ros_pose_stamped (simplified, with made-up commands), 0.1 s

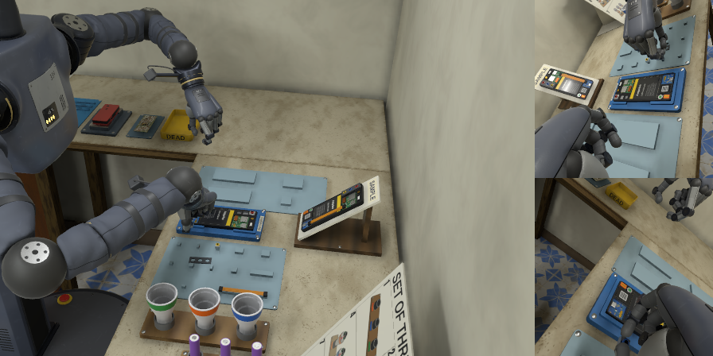R 437 -70 847, -4 4 -100, 1 100 4, 1, tips 18 34 106, 19 57 108, 6 44 65, -10 42 57, -22 41 52. L 404 187 922, 0 0 -100, -67 74 0, 23, tips 16 -20 107, 17 -73 108, 6 -43 74, -10 -40 66, -22 -39 59. Base. Camera 714 -1049 1644, -9 83 -55, 99 13 3
right_pose: {position: {x: 0.4370, y: -0.0702, z: 0.8467}, orientation: {x: -0.002, y: -1.000, z: -0.021, w: 0.018}}
right_gripper: {position: 0.0014}
right_thumb: {thumb_x: 0.0178, thumb_y: 0.0343, thumb_z: 0.1061}
right_index: {index_x: 0.0189, index_y: 0.0572, index_z: 0.1075}
right_middle: {middle_x: 0.0062, middle_y: 0.0442, middle_z: 0.0648}
right_ring: {ring_x: -0.0103, ring_y: 0.0419, ring_z: 0.0575}
right_little: {little_x: -0.0218, little_y: 0.0412, little_z: 0.0519}
left_pose: {position: {x: 0.4035, y: 0.1866, z: 0.9221}, orientation: {x: -0.358, y: 0.934, z: 0.001, w: 0.001}}
left_gripper: {position: 0.0228}
left_thumb: {thumb_x: 0.0160, thumb_y: -0.0205, thumb_z: 0.1068}
left_index: {index_x: 0.0170, index_y: -0.0732, index_z: 0.1078}
left_middle: {middle_x: 0.0060, middle_y: -0.0434, middle_z: 0.0739}
left_ring: {ring_x: -0.0102, ring_y: -0.0402, ring_z: 0.0658}
left_little: {little_x: -0.0217, little_y: -0.0391, little_z: 0.0595}
base: {forward: 0.0000, left: 0.0000, turn_left: 0.000}

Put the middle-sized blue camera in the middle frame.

right_pose: {position: {x: 0.4741, y: -0.0350, z: 0.8527}, orientation: {x: -0.007, y: -0.997, z: -0.051, w: 0.049}}
right_gripper: {position: 0.0000}
right_thumb: {thumb_x: 0.0184, thumb_y: 0.0384, thumb_z: 0.1042}
right_index: {index_x: 0.0195, index_y: 0.0534, index_z: 0.1057}
right_middle: {middle_x: 0.0062, middle_y: 0.0444, middle_z: 0.0653}
right_ring: {ring_x: -0.0107, ring_y: 0.0422, ring_z: 0.0573}
right_little: {little_x: -0.0212, little_y: 0.0405, little_z: 0.0522}
left_pose: {position: {x: 0.4041, y: 0.1870, z: 0.9217}, orientation: {x: -0.357, y: 0.934, z: 0.001, w: 0.000}}
left_gripper: {position: 0.0230}
left_thumb: {thumb_x: 0.0160, thumb_y: -0.0206, thumb_z: 0.1068}
left_index: {index_x: 0.0170, index_y: -0.0729, index_z: 0.1071}
left_middle: {middle_x: 0.0060, middle_y: -0.0434, middle_z: 0.0740}
left_ring: {ring_x: -0.0103, ring_y: -0.0401, ring_z: 0.0658}
left_little: {little_x: -0.0210, little_y: -0.0393, little_z: 0.0588}
